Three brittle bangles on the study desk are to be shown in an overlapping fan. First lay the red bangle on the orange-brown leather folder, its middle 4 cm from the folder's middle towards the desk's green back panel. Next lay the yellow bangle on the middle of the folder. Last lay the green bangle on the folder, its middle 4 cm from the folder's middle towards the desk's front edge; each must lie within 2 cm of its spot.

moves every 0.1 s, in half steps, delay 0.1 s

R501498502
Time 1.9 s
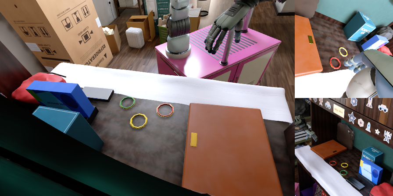C547 R554570370500600500409500458081t513490603i518589604m503590605r489590602l476588586e543501480

Rm500499500
Ri498500500m500484499r500491501l500498501
Ri496500500m500463488r500464495l502480506
Ri496500500m501454468r502447472l505455497
Rm502466464r502459456l506450473
Rm501486475r502482464l503470461
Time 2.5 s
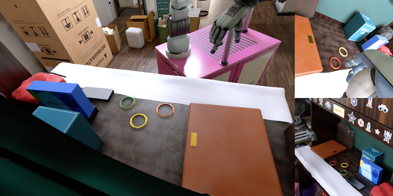C547 R554570370500600500409500458064t513490603i514589604m504544583r490541585l480552588e543501480

Rl502491470
Rm500499495l500500487
Rt500501500i499499500m500500496r500501496
R491502497t500508501i499492499r500501497
R472506490t500511498i500488493
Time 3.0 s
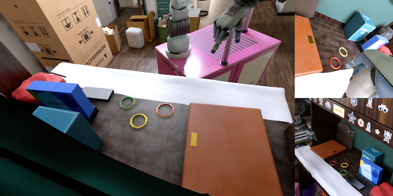C547 R554570370500600500409500458058t513491603i513586605m505537563r492534557l482532551e543501480

R455514482500496500500t500513492i500488489
R442520478500490500500t500512487i500490488
R432528473500482500500t500510489i501490493
R423536469500474500500t500511494i501490497
R420542469498470501500t501511498i501490499
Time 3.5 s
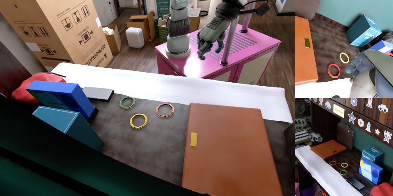C547 R539576364500600501414501449028t513510592i513565592m505537563r492534556l482532551e540502478

R423544469498468501500t501511499i500495500
R428544471500466500500t501506500
R429546472500464500500t500501499i501495498m500500499r500500499l501501499
R433548474497464499500t499496500i500497500
R433554474497466499500t500501500
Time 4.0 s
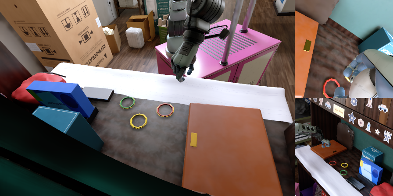C547 R518588355500600501434500425013t514521590i514557591m505537562r492534555l482533550e532503474

R438556474500466500500t501505499i501495499
R436564475500466500500t501513495i502488494m500500497r500500498l500500498
R441568476497470499500t500502499i500498499m500500501r500500501l500499500
R449570481497476499500t500497501i499506502r500500501
R462564486500484500500t500494503m500500502l500500501
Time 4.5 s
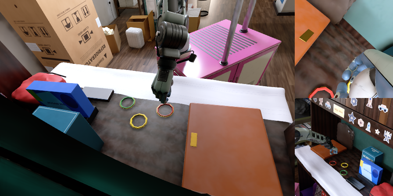C547 R501606348500600500460500408004t514527588i515550589m505536561r492534555l482533549e520508465

R476556492500492500500
R488544496
R496530498
R500516500
hold
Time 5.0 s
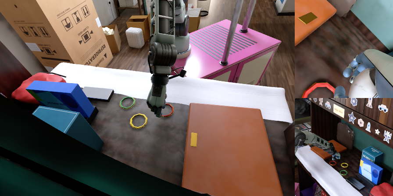C547 R496619345500600500465500406012t514523591i514557591m505537562r492534556l482533550e514513457

R501498502
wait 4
R501494502
hold
hold
hold
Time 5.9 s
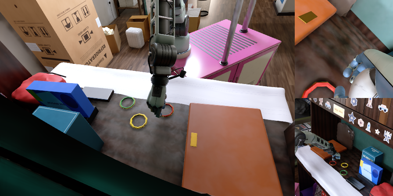C547 R496619346500600500465500406012t514522591i514557591m505537562r492534556l482533550e514513457

R504500502
R504504502
R504508502
R502508503
R501508502
R501508502
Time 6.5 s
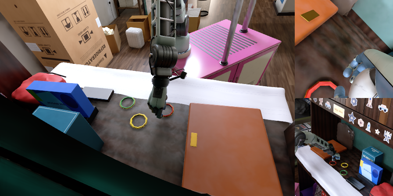C547 R496621346500600500465500406012t514522591i514557591m505537562r492534556l482533550e515513456

R504508502
R504508502
R503508501
R500508500
R499508503
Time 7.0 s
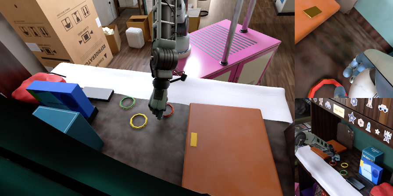C547 R497624346500600500465500406012t514522591i514557591m505537562r492534556l482533550e516514454

R501508502
R503506501
R501506502
R501508502
R501508502
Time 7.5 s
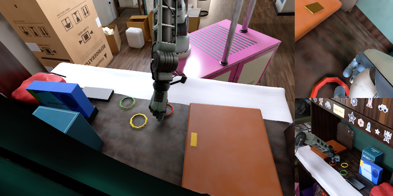C547 R497627346500600500465500406012t514522591i514557591m505537562r492534556l482533550e517515453

R501506502
R501504502
R501498502
Ri500500501
hold
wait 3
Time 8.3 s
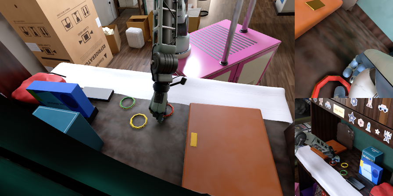C547 R497628346500600500465500406012t514522591i514556592m505537562r492534556l482533550e517516452

Rt500501500i500499501
Rt500505500i500495500
hold
Ri500495500
R501498502i500495500
Rt500501500i500495500
Rt500502500i500495500
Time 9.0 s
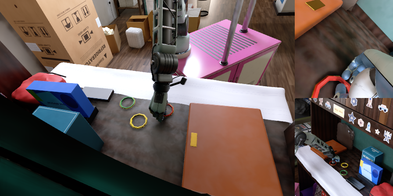C547 R497628346500600500465500406004t514527591i515551592m505536562r492534556l482533550e518516452

Rt500502500i500495500
R501500502t500504500i500495500
Rt500500499i500499499
R501500502t501503498i501498498m500500499r500500499l500500499
Rt501504498i501497498m500500497r500500497l500500498
Rl501500498
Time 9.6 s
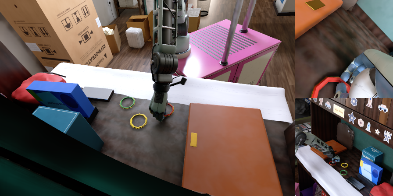C547 R497628346500600500465500406000t514529590i516546591m505536562r492534555l482533550e518516451

Ri500496499m500500497r500500498l501500498
Rm500500497r500500498l501500498
R501500502r500500498
Rt500504498m500500497r500500498l500500498
hold
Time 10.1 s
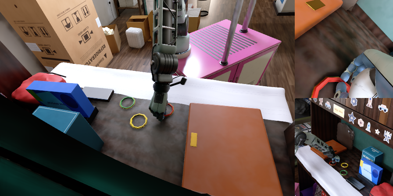C547 R497628346500600500465500406000t515529590i516545591m505536556r492534551l482533546e518516451

Rm500501498r500501498l500501499
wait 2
R502486499r500501499l500501499
R505474497
R513464487
R520460475
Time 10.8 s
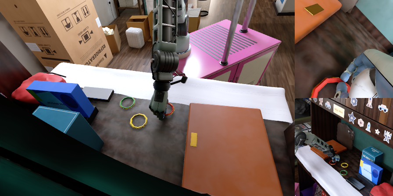C547 R497626345500600500465500406000t514530590i516545592m505537554r492535549l482535544e517515453

R531458460
R542460447
R551466436
R556470428
R559476426
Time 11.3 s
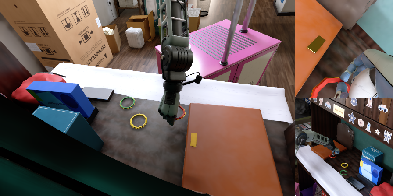C547 R508615331500600500465500406000t514530590i516545592m505537554r492535549l482535544e519517449

R561482425
R559486423
R561490422
R561494422
R558498424
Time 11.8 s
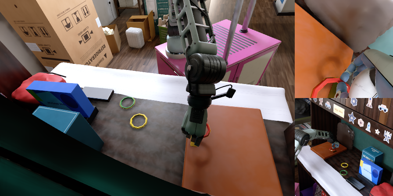C547 R524612309500600500465500406000t514530590i516545592m505537554r492535549l482535544e525528435

R552502433
R547506443
R537510454
R531512463t501503499i501496497
R518514476
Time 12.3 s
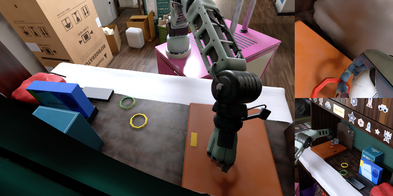C547 R537614293500600500465500406000t514530590i516545592m505537554r492535549l482535544e531543421

R511514488
hold
hold
R501498502
R501498502501500502500
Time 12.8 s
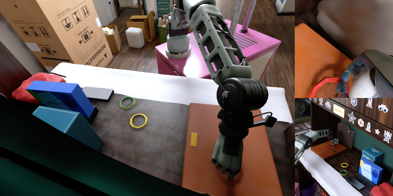C547 R539617290500600500465500406000t515529590i516545591m505537554r492535549l482535544e533548417

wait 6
R499496503
hold
hold
hold
R501498504
R502502506
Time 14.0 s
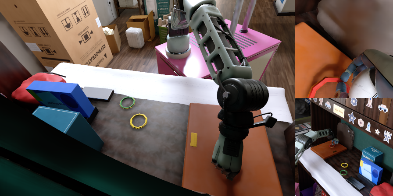C547 R538617290499600501465500406000t515529590i516545591m505537554r492535549l482535544e533548417

R503504505499498498500
R502506503
R501506504
R501508504
R501506502
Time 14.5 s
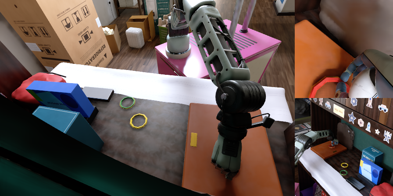C547 R539619291500600500466500406000t515529590i516545591m505537554r492535549l482535544e533548417

R501506502
R501504502
R499502503
R499502503
R501496502
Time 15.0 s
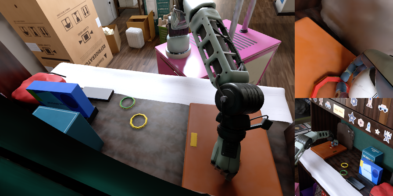C547 R539621291500600500466500406000t515529590i516545591m505537554r492535549l482535544e533548417

hold
hold
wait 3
R499494503t500502500i501497499
Rt500501500i500499500
Rt500499500i500501500
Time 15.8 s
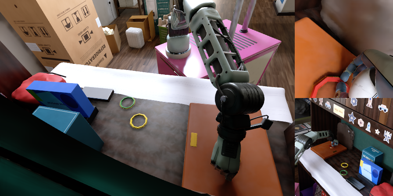C547 R539621291500600500466500406000t515529590i516545592m505537554r492535549l482535544e533548417

Rt500497500i499503500
Rt500496500i499504499
Rt500494500i499508500m500500501r500500501l500500501
Ri499508500m500501503r500499504l500499503
Rm500499506
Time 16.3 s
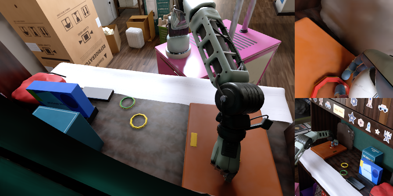C547 R539621291500600500466500406008t515524590i515552591m505537555r492535549l482535544e533548417

R499492503m500499506r500500503l500500502
R496480505r500500502l501499502
R489466512t499500500m500500502l501499503
R471460521r500500502
R453460533m500500501
